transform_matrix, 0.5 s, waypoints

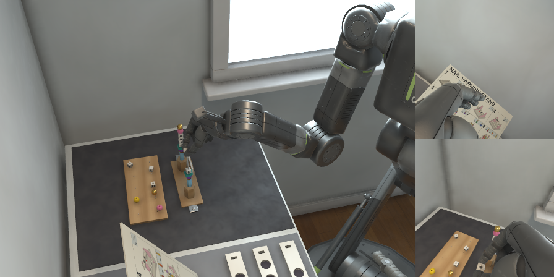R 389 -429 188, 44 -23 -87, -47 -89 0, 2, tips 15 34 125, 16 57 126, 6 44 68, -10 41 60, -22 40 54. L 510 106 387, -5 -98 -17, -100 5 1, 96, tips 15 12 123, 21 -106 124, 4 -106 125, -13 -107 122, -28 -104 102. Base. Camera 944 234 1088, -48 -51 -71, -73 69 0
right matrix: 0.765 -0.465 0.444 0.389 -0.403 -0.885 -0.232 -0.429 0.501 -0.002 -0.865 0.188; gripper: 0.002; thumb: 0.015 0.034 0.125; index: 0.016 0.057 0.126; middle: 0.006 0.044 0.068; ring: -0.010 0.041 0.060; little: -0.022 0.040 0.054
left matrix: 0.001 -0.999 -0.052 0.510 -0.174 0.051 -0.983 0.106 0.985 0.010 -0.174 0.387; gripper: 0.096; thumb: 0.015 0.012 0.123; index: 0.021 -0.106 0.124; middle: 0.004 -0.106 0.125; ring: -0.013 -0.107 0.122; little: -0.028 -0.104 0.102
base: 0.000 0.000 0.000

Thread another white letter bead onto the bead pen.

right matrix: 0.760 -0.475 0.445 0.386 -0.410 -0.880 -0.240 -0.430 0.505 0.000 -0.863 0.183; gripper: 0.000; thumb: 0.015 0.039 0.123; index: 0.016 0.052 0.124; ring: -0.010 0.042 0.060; little: -0.021 0.040 0.054
left matrix: 0.002 -0.999 -0.052 0.511 -0.174 0.051 -0.983 0.106 0.985 0.011 -0.174 0.386
